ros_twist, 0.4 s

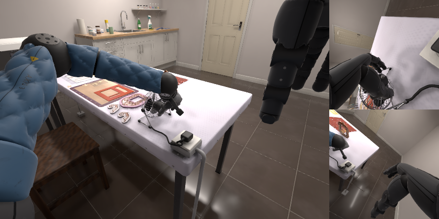R 427 70 1132, 0 0 -100, 100 0 0, 96, tips 17 -13 122, 29 106 124, 6 107 125, -18 107 121. L 658 448 852, 0 53 -85, -100 -1 0, 60, tips 17 -8 123, 27 -85 125, 6 -85 124, -13 -40 67. Camera 200 61 1212, 65 56 -51, 65 -76 0

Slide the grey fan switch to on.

right_twist: {linear: {x: 0.000, y: 0.000, z: 0.000}, angular: {x: 0.00, y: 0.00, z: 0.00}}
right_gripper: {position: 0.096}
right_thumb: {thumb_x: 0.000, thumb_y: 0.000, thumb_z: 0.000}
right_index: {index_x: 0.000, index_y: 0.000, index_z: 0.000}
right_middle: {middle_x: 0.000, middle_y: 0.000, middle_z: 0.000}
right_ring: {ring_x: 0.000, ring_y: 0.000, ring_z: 0.000}
left_twist: {linear: {x: -0.015, y: 0.014, z: -0.025}, angular: {x: 0.00, y: 0.00, z: -0.02}}
left_gripper: {position: 0.060}
left_thumb: {thumb_x: 0.000, thumb_y: 0.000, thumb_z: 0.000}
left_index: {index_x: 0.000, index_y: 0.000, index_z: 0.000}
left_middle: {middle_x: 0.000, middle_y: 0.000, middle_z: 0.000}
left_ring: {ring_x: 0.000, ring_y: 0.000, ring_z: 0.000}
